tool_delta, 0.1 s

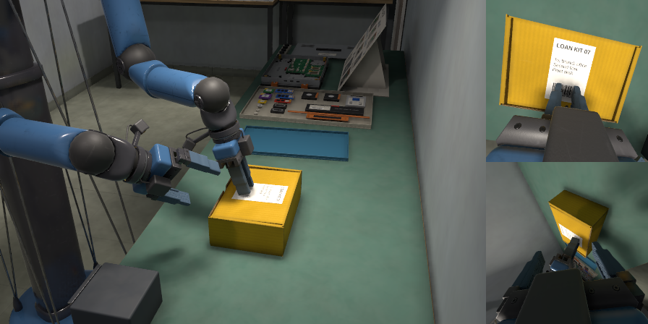R -98 491 831, 75 53 40, -62 76 16, 94. L -6 569 950, 29 95 -7, -24 0 -97, 22. Base. Camera 657, -1 47 88, 100 2 0

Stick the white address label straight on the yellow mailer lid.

R502500501 L500500499500499500500
